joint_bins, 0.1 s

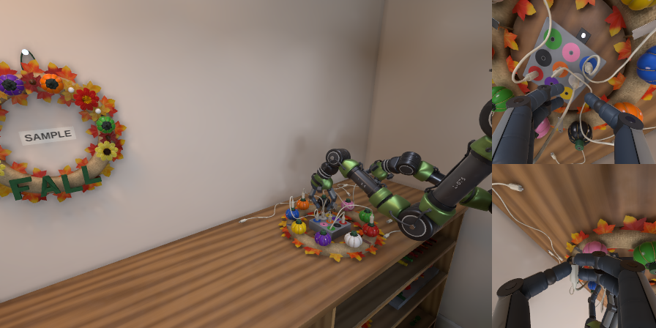R joints -33 4 114 -36 -59 -116, 575 35 132, 50 32 -81, -85 38 -37, 5, tips 0 -12 128, 12 9 130, -12 11 130. L joints 4 18 103 -11 -88 -155, 593 261 98, -6 -12 -99, 86 50 -11, 30, tips 0 24 146, 12 -23 146, -12 -23 147. Torso joints 612. Base. Camera -89 1071 630, 81 -50 -31, -53 -85 -3

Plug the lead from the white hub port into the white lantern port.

129 131 131 131 124 125 0 128 128 128 128 128 128 128 128 128 128 128 128 128 128 128 61 128 128 128 128 128 128 128 128 128 128 128 128 128
